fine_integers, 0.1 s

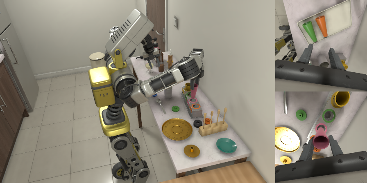R 471 -94 173, 0 0 -100, 87 50 0, 42. L 343 243 171, 25 -7 -97, 92 -30 26, 46. Base. Camera -114 -1050 923, 19 79 -58, 95 -29 -8
47077,-9360,17315,-15722,-27182,-20,4215,34336,24322,17077,23673,17256,2419,4557,0,0,0

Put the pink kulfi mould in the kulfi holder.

47087,-9358,17321,-15729,-27159,-48,3807,34208,24391,14595,22617,19432,1769,4557,1,3,-2
